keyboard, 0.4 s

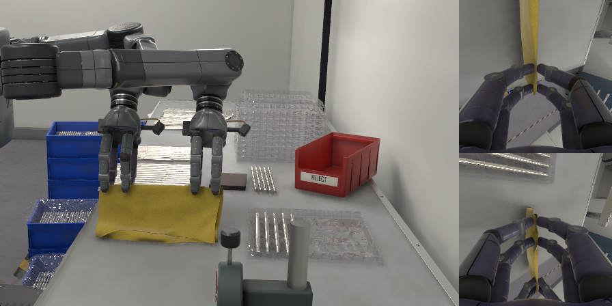R -38 418 1316, -1 82 -57, 0 -57 -82, 2, tips 22 -11 174, 22 10 174, -22 10 174, -22 -10 174. L -229 418 1314, 0 82 -57, -1 -57 -82, 0, tips 22 10 175, 22 -9 175, -22 -10 175, -22 11 175. Camera 521, 1 25 97, 100 -3 0

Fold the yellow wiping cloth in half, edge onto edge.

R> f34 w43 k3 x2 L> f34 w42 k3 q1 x1
